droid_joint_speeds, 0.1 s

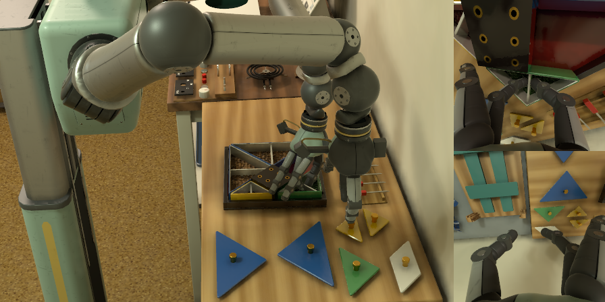R joints -34 134 29 103 -68 31 43, 513 -386 254, 0 0 -100, 0 100 0, 40, tips 0 -30 145, 23 100 131, 0 28 146, -23 100 131. L joints 94 9 -113 89 -62 12 34, 484 -26 39, -11 -12 -99, 73 66 -16, 2, tips 0 11 144, 23 -92 138, 0 -9 147, -23 -100 131. Torso joints 771. Camera 306 -1386 1036, 0 84 -55, 100 -3 -4

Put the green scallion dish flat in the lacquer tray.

[0.00, 0.00, 0.00, 0.01, 0.00, 0.00, 0.00, 0.68, 0.000, 0.000, 0.000, 0.000, 0.000, 0.000, 0.000, 0.000, 0.000, 0.000, 0.000, 0.000, 0.10, 0.04, 0.08, 0.08, -0.09, 0.06, 0.04, 0.96, 0.000, 0.028, 0.001, 0.000, 0.000, 0.000, 0.000, -0.029, 0.004, 0.000, 0.000, 0.000, 0.001]
